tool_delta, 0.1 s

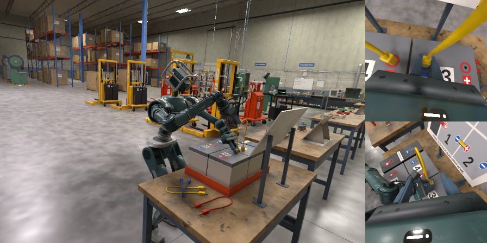R 338 240 1209, 65 70 30, 41 0 -91, 70. L 378 439 1219, 47 67 -57, -79 2 -62, 19. Base. Camera 665, 2 22 98, 100 -7 0

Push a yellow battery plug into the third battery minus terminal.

R501499499500500500500 L501501496500499500481
